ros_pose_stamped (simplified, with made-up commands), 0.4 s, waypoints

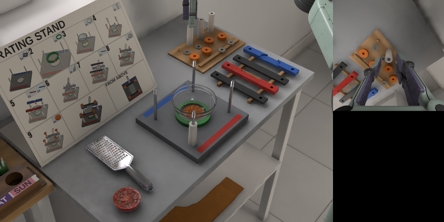R 833 61 109, -1 0 -100, 91 -42 0, 34. Base. Camera -204 772 882, 63 -38 -68, -51 -86 0
pose: {position: {x: 0.8325, y: 0.0605, z: 0.1093}, orientation: {x: -0.843, y: -0.538, z: 0.004, w: 0.001}}
gripper: {position: 0.0343}
base: {forward: 0.0000, left: 0.0000, turn_left: 0.000}

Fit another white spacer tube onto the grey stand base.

pose: {position: {x: 0.8331, y: 0.0608, z: 0.0743}, orientation: {x: -0.843, y: -0.537, z: 0.003, w: 0.000}}
base: {forward: -0.0002, left: 0.0002, turn_left: 0.000}
